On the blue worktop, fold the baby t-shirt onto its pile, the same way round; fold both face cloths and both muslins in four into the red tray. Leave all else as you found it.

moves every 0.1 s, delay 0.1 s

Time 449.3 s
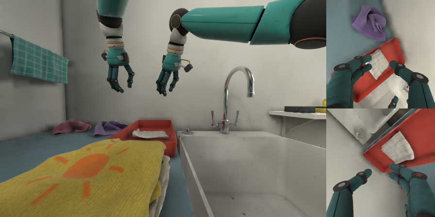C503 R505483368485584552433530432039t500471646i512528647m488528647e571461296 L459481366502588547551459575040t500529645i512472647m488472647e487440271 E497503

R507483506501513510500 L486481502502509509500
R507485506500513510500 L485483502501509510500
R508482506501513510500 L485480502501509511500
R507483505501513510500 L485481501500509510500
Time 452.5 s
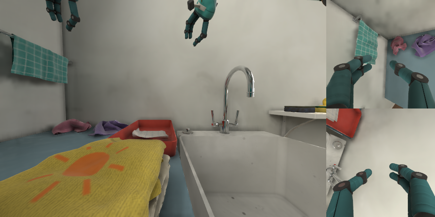C503 R535423377479554581461419544039t500471646i512528647m488528647e581446290 L404420357447569548578562497040t500529645i512472647m488472647e462420272 E497503

L499499500
hold
hold
hold
hold
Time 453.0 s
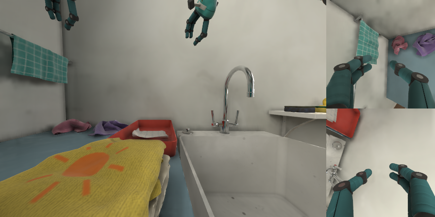C503 R535423377479554582462419544039t500471646i512528647m488528647e581446290 L404420357446569548578563497040t500529645i512472647m488472647e462420272 E497503

B500503500
B501509500
R498500500 B501516500
B501522500
B501527501
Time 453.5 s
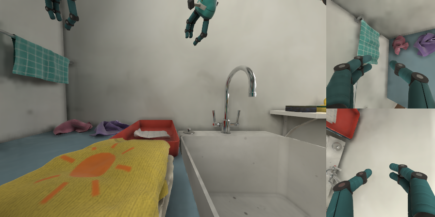C503 R535423377479554582462419544039t500471646i512528647m488528647e580446290 L404420357446569548577563497040t500529645i512472647m488472647e462420272 E497503

B502531501
B502533500
B502534500
B502535500
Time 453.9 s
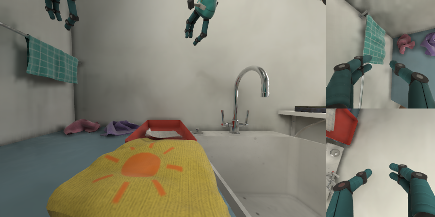C503 R535423377479554582462419544039t500471646i512528647m488528647e579446290 L404420357446569548578563497040t500529645i512472647m488472647e460420272 E497503

B502533500
B502530500
B502526501
B501521501
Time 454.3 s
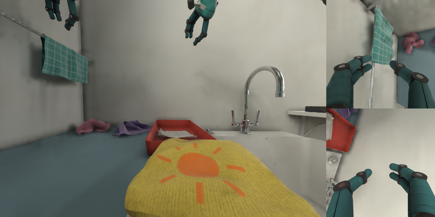C503 R535423377479554582462419544039t500471646i512528647m488528647e581446291 L404420357446569548578563497040t500529645i512472647m488472647e462420272 E497503

B501516500
B500510500
hold
hold
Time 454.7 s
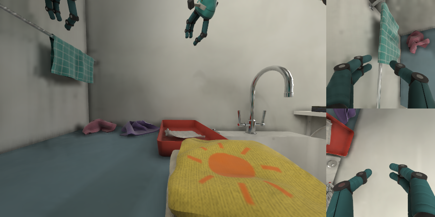C503 R535423377479554582462419544039t500471646i512528647m488528647e581446290 L404420357446569548578563497040t500529645i512472647m488472647e462420272 E497503

hold
hold
hold
hold
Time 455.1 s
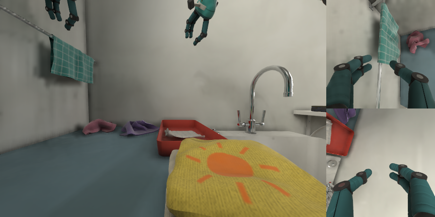C503 R535423377479554582462419544039t500471646i512528647m488528647e580446290 L404420357446569548578563497040t500529645i512472647m488472647e462420272 E497503

hold
hold
L498503502
L494507505
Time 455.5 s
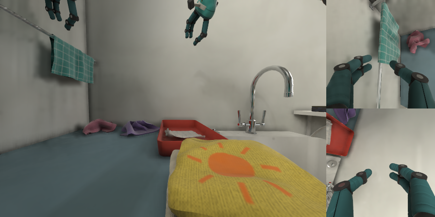C503 R535423377479554582462419544039t500471646i512528647m488528647e581446290 L404420357446569548578563497040t500529645i512472647m488472647e462420272 E497503

L491511509
L490513510
L491512509
L494508506
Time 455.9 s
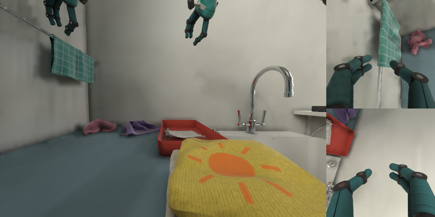C503 R535423377479554582462419544039t500471646i512528647m488528647e581446290 L400425361446569548578563497040t500529645i512472647m488472647e459423275 E497503

L497504503
L499501501
hold
hold
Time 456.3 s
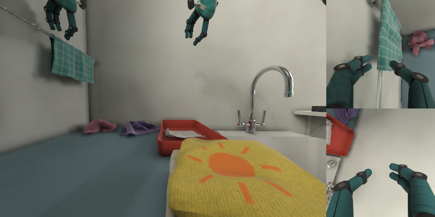C503 R535423377479554582462419544039t500471646i512528647m488528647e581446290 L399426362446569548578563497040t500529645i512472647m488472647e459423276 E497503

L498502501
L497505502
L494508504
L493510505
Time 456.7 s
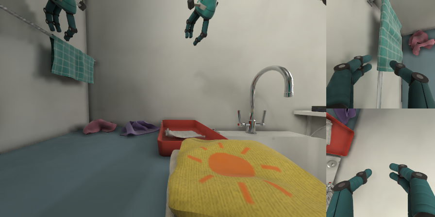C503 R535423377479554582462419544039t500471646i512528647m488528647e581446291 L398428363446569548578563497040t500529645i512472647m488472647e458424277 E497503

L492510505
L493510505
L494508504
L496506503
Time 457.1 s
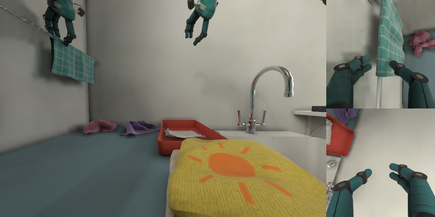C503 R535423377479554582462419544039t500471646i512528647m488528647e581446290 L395432365446569548578563497040t500529645i512472647m488472647e457426278 E497503

L498503501
hold
L500500500
hold
Lt500496500i500504500m500505500
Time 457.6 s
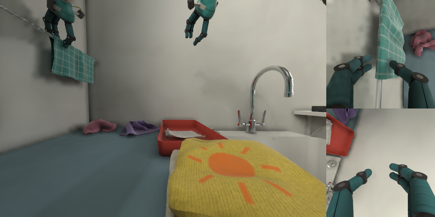C503 R535423377479554582462419544039t500471646i512528647m488528647e581446290 L394433366446569548578563497040t500529645i512472647m488472647e457426279 E497503

Lt500495500i500505500
Lt500495500i500505500m500506500
Lt500495500i500505500m500506500
Lt500495500i500505500m500506500
Lt500495500i500505500m500506500
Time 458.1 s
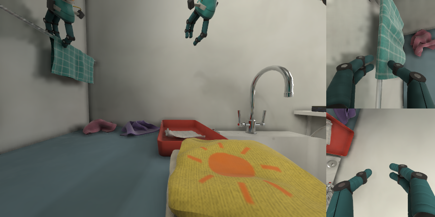C503 R535423377479554582462419544039t500471646i512528647m488528647e581446290 L394433366446569548578563497028t500523645i512478647m488479647e457426279 E497503

Lt500495500i500505500m500506500
Lt500495500i500505500m500506500
Lt500495500i500505500m500506500
Lt500495500i500505500m500506500
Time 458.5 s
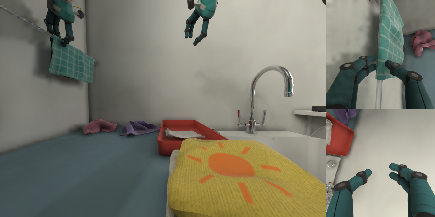C503 R535423377479554582462419544039t500471646i512528647m488528647e581446290 L394433366446569548578563497016t500517645i512484647m488486647e457426279 E497503

Lt500495500i500505500m500506500
Lt500495500i500506500m500507499
Lt500494500i500506500m500508499
Lt500498499i500507499m500509498
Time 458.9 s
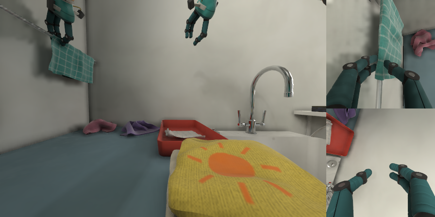C503 R535423377479554582462419544039t500471646i512528647m488528647e581446291 L394433366446569548578563497010t500514646i512486647m488488648e457426279 E497503

Li500506499m500504498
Lt500493497i500507497m500508496
Lt500489496i500509496m500510495
Lt500487495i500510495m500512495
